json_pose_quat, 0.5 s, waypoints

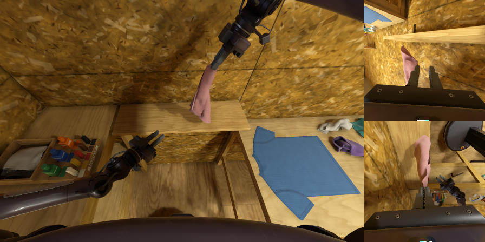R 604 -115 1358, -3 47 -88, -99 -12 -3, 2. L 479 103 1091, 78 -61 -15, 62 79 1, 22. Base. Head 0 52. Camera 132 1 1636, 62 0 -79, 0 -100 0
{"right": {"position": [0.604, -0.115, 1.358], "rotation": [0.173, -0.730, 0.639, 0.173], "gripper": 0.002}, "left": {"position": [0.479, 0.103, 1.091], "rotation": [0.617, 0.252, 0.716, -0.210], "gripper": 0.022}, "base": [0.000, 0.000, 0.000], "head": [0.000, 0.900]}

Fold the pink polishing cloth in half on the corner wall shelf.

{"right": {"position": [0.603, -0.115, 1.359], "rotation": [0.173, -0.730, 0.638, 0.173], "gripper": 0.000}, "left": {"position": [0.491, 0.041, 1.116], "rotation": [0.710, 0.192, 0.655, -0.172]}, "base": [0.001, 0.000, 0.001], "head": [-0.014, 0.899]}
